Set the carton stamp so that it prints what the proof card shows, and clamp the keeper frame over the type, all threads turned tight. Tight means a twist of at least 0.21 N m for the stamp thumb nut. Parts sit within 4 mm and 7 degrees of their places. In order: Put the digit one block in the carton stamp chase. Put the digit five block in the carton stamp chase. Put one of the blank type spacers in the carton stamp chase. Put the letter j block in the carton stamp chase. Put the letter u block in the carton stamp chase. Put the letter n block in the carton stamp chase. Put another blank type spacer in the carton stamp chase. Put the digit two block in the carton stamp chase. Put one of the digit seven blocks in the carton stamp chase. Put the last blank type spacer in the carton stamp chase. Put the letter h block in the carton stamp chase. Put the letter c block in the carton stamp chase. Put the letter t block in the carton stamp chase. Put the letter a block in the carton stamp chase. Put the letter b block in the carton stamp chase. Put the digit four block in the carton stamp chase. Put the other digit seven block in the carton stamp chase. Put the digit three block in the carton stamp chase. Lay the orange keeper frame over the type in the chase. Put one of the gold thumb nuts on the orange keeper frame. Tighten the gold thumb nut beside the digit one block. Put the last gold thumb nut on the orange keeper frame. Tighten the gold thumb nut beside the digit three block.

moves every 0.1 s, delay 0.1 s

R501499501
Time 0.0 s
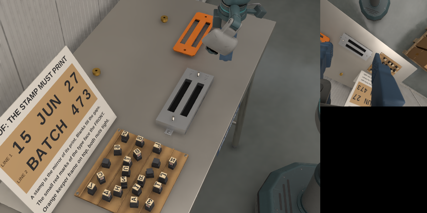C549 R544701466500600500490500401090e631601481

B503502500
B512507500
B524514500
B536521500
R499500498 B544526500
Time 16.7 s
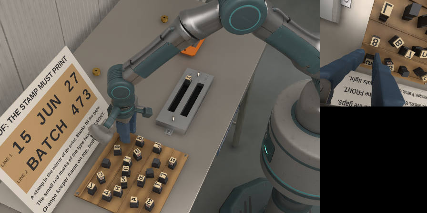C549 R473778455500600500462500408024e547653460

hold
hold
hold
R501497500
R501487500
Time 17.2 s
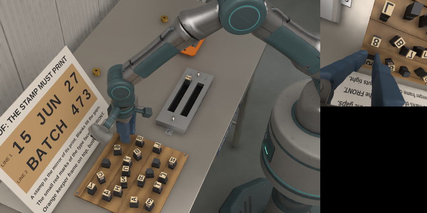C549 R473778456500600500462500408017e547653460

R502475502
R508465509500503500500
R516463519500509500500
R526475533500519500500
R534491544500529500500
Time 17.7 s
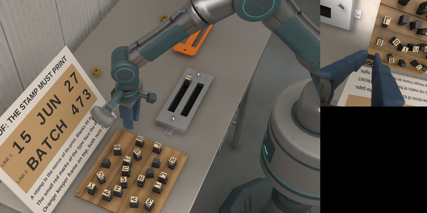C549 R478764461499600500453500412017e555645463

R537499549500537500500
R537499549500543500500
R537499548501546500500
R537499548501548500500
R537499548501547500500
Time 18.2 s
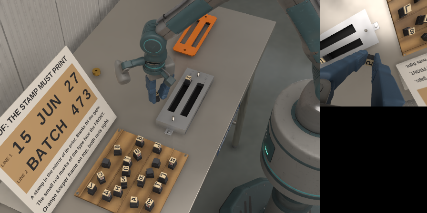C549 R497763487499600500405499469017e567635474

R537499548500543500500
R535499544500536500500
R531501539501528500500
R523507530501518499500
R516514520501511499500
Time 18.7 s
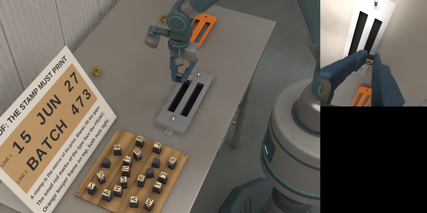C549 R517765511498600500408498538017e578631486

R507517510
R503514503501502500500
R501507499
hold
R501499499
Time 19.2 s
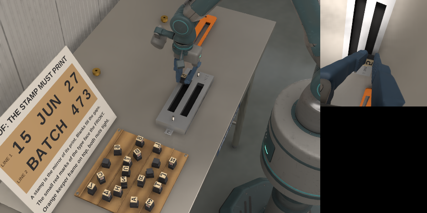C549 R518771514499600501410498543017e575633488

hold
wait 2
R501498498
hold
hold
R500499499
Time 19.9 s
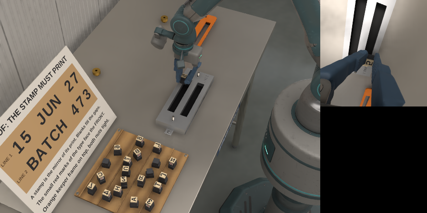C549 R518771514498600501410498543017e575633488

hold
hold
R505501498
R508503498500500499500
R507503499
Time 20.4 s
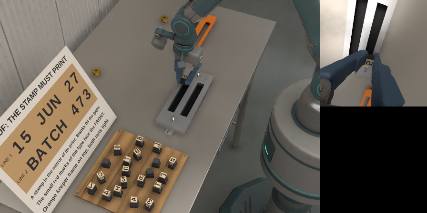C549 R519772514499600501410499543017e575633488

R503503499
R501503499
R501504499
R501505500
R501506500
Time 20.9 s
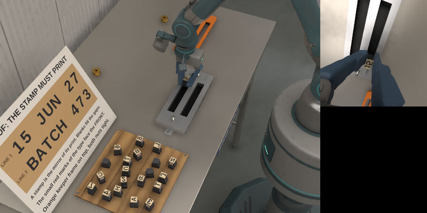C549 R520774513500600501410499543017e574634489

R501506500
R501505500
R501502500
hold
hold
R501499499501500500510
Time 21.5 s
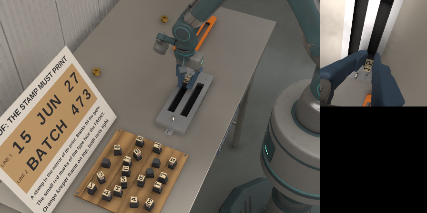C549 R521777514499600501410499543017e572635490

R501499499501500500507
R500500499500500500500
hold
R500499500
R500497500
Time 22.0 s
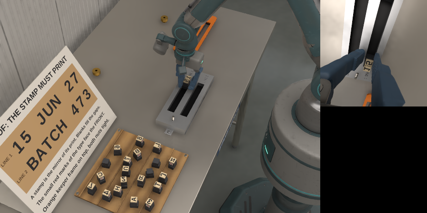C549 R520777514500600501410499543024e572635490

R500490499
R500480499
R495474491
R484474477500499501500
R473481464501498502500
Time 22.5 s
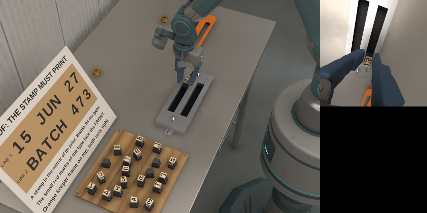C549 R518769511499600501410499543024e576632487

R468491456501497502500
R465498453500497503500
R464499452500497503500
R464499452500497504500
R464499452500496504500
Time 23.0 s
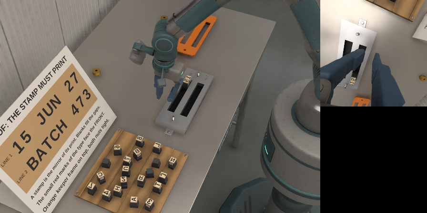C549 R497765485494600503407493537024e569634474

R464499452500495504500
R464499453500496505500
R464499453501496505500
R464499453501496505500
R464499453500496504500
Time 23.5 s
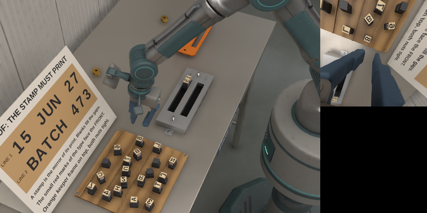C549 R479765462488599505406487530024e562639464

R465499453500496504500
R466499456500497504500
R469499460500498503500
R474502467500498503500
R480507474
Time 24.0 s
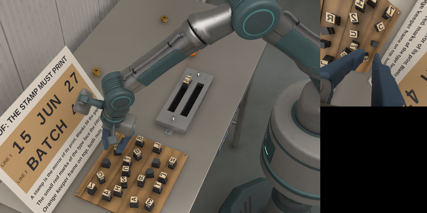C549 R460766438482598505405482524024e552649452

R488511483
R495513493500499501500
R499509499
R501504501
hold
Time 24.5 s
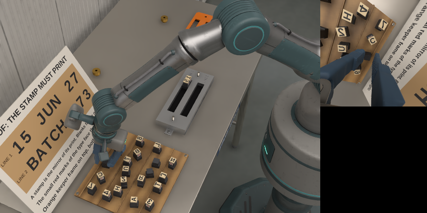C549 R455772432481598505405480523024e547657447

hold
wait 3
R502498502
hold
R501498502
hold
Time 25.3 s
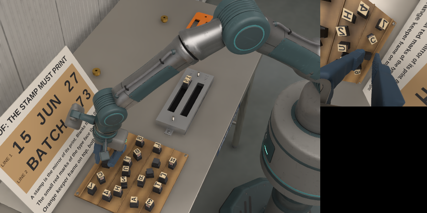C549 R456771432481598505405480523024e547656447

hold
R501504501
R501509501
R501512501
R502510501
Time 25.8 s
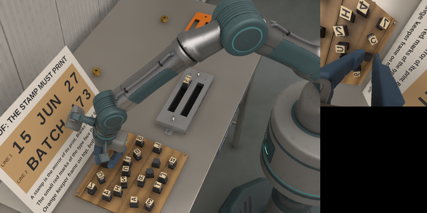C549 R455774432481598505405480523024e546658447

R502507501
R502504501
R502502501
R502500500499500500488
hold
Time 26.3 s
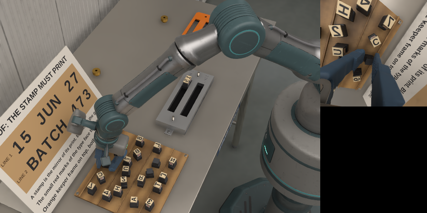C549 R456778432481598505405480523024e545659447

R501498501
hold
hold
hold
R501496501
R501487501
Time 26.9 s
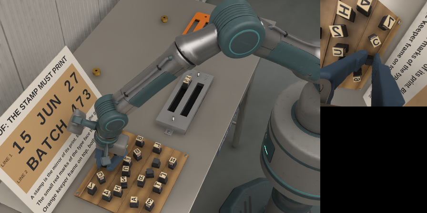C549 R456778432481598504405480523017e545659447

R503476502
R508466509
R515463518
R525475532500502500500
R533491543501503500500
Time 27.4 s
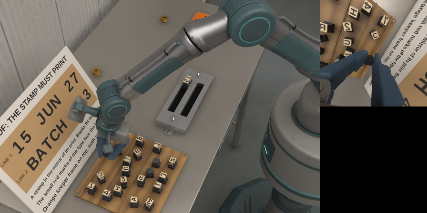C549 R459765436480598504405480523017e551651450

R536499548501503500500
R537499548500504500500
R537499548500504500500
R537499548501504499500
R537499548501505499500
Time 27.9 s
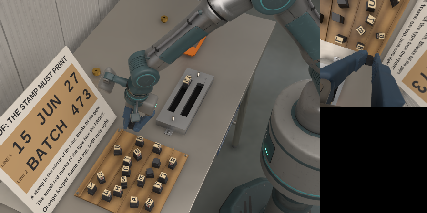C549 R480763463479598506407479529017e566636464

R537499548501505500500
R537499548501505500500
R537498548501504500500
R536499547501504500500
R536499546501504500500
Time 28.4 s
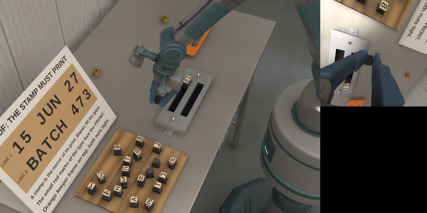C549 R500763489479598508410478537017e578629475

R533499543501503500500
R530500538500502500500
R523507529500502499500
R515514520
R507517510
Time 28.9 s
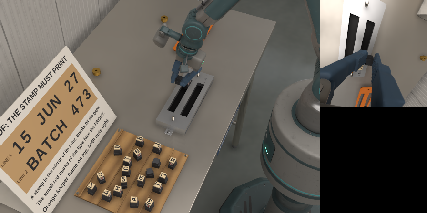C549 R514764508479597508412478541017e583627481

R503514502501500500500
R501507499
hold
hold
hold
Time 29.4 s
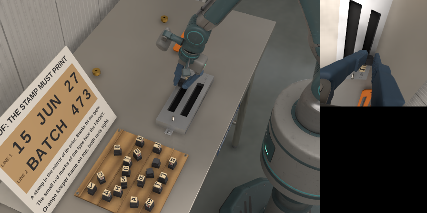C549 R516771510480598509412478541017e580629484

hold
hold
R501499498
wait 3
R505501499
R508504498501500500500
R506504498
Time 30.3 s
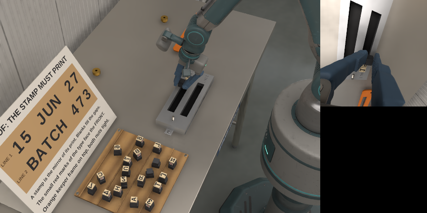C549 R517771510480598509412478541017e580629484

R502503499
R501503500
R501504500
R501505499
R501506499
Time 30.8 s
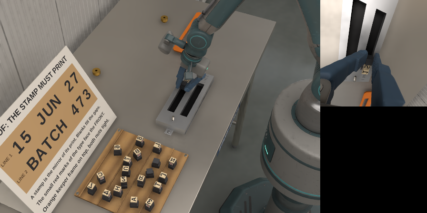C549 R518774509480597510412478541017e578630484

R502506500
R502505501
hold
R501500500
hold
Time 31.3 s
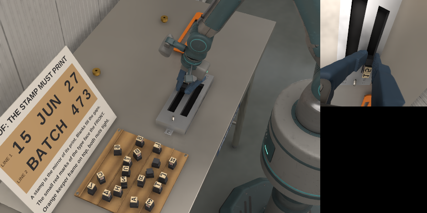C549 R518777510480597510412478541017e576632485

hold
R501500499500500500510
R500500500500500500507
hold
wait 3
R503500498
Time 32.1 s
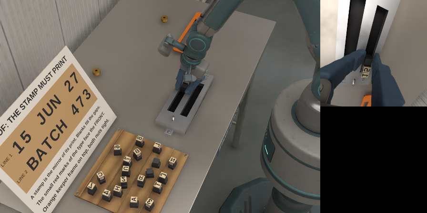C549 R517777510480597510412478541022e576632485

R502498498
R501492498
R501482499
R499474490
R496473475500500499500
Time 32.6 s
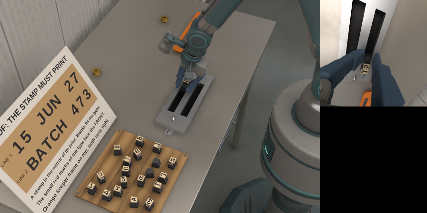C549 R518772509480597510412478541024e579630484

R493480459499499498500
R490490448499499497500
R489497442498500496500
R489500441497500496500
R490500441497499496500
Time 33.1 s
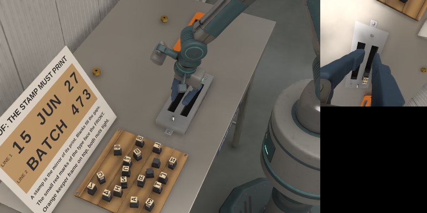C549 R513765485485599508411483541024e582627473

R490499441497499495500
R490499441496500495500
R490500441496500495500
R490500442497499495500
R490499442497499496500
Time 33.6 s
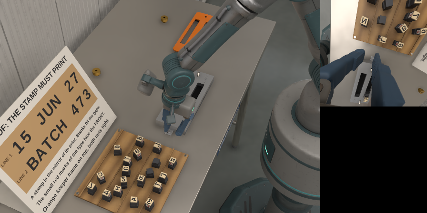C549 R506765450495600504409494541024e574631458

R491499445497500497500
R492500450497500497500
R492503458497500498500
R494508468
R497512480498500499500
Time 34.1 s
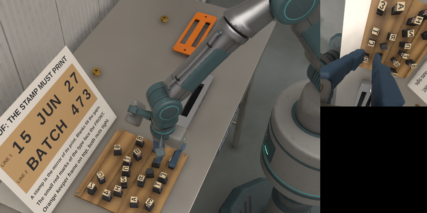C549 R501766427499600501409499541024e569636448

R499513491
R500510498
hold
hold
hold
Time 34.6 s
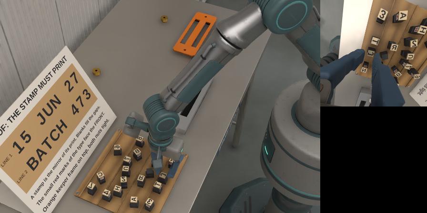C549 R501771423500600500409500541024e565640445

hold
hold
R501499502
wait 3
R501504501
R501509501500499500500
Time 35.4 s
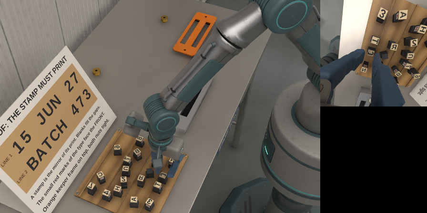C549 R500771423500600500409500541024e565640445

R500512501
R500510500
R502507500
R503504500
R502502501
